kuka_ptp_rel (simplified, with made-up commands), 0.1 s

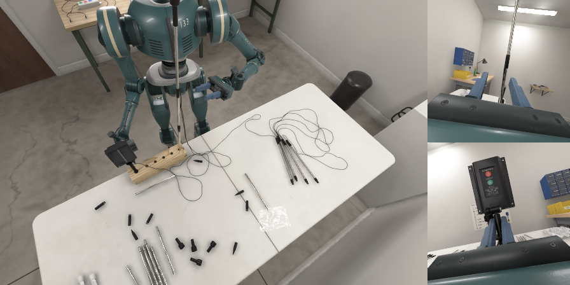R joints -8 -3 27 79 -41 63 -134, 446 -303 925, 86 22 47, 26 -97 -1, 12. L joints 2 45 -22 133 -44 19 -88, 375 69 1178, 41 -86 30, -90 -44 -4, 46. Torso joints 483. Base. Camera 907 -63 1770, -46 17 -87, 27 96 4

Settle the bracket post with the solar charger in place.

R: PTP_REL {A1 0.05, A2 0.00, A3 0.02, A4 -0.16, A5 0.01, A6 0.09, A7 -0.08}
R: GRIP(0.0)
